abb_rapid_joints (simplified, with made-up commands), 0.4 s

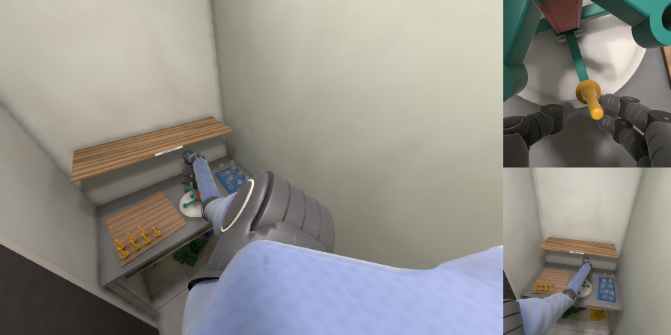R joints 32 28 48 53 -35 -92 -49, 716 -887 868, 10 5 -99, 86 51 11, 33, tips 0 -29 176, 15 29 178, -15 25 177. Torso joints 931. Base. Head -77 38. Camera 76 -94 1759, 18 -76 -62, -97 -23 0
MoveAbsJ [31.6,27.8,48.5,53.0,-35.1,-92.4,-49.3], v10, fine, tool0;
g_MoveTo 32.8;
Set_thumb [0.0,-28.7,176.2];
Set_index [15.2,28.7,178.2];
Set_middle [-15.2,24.7,177.2];
Set_torso [931.3];
Set_base [0.0,0.0,0.0];
Set_head [-77.0,38.0];

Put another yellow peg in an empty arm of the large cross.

MoveAbsJ [22.4,27.8,35.0,67.8,-25.5,-81.6,-39.0], v150, fine, tool0;
g_MoveTo 35.2;
Set_thumb [0.0,-29.8,176.2];
Set_index [15.2,29.2,178.1];
Set_middle [-15.2,27.3,177.8];
Set_head [-76.9,38.0];
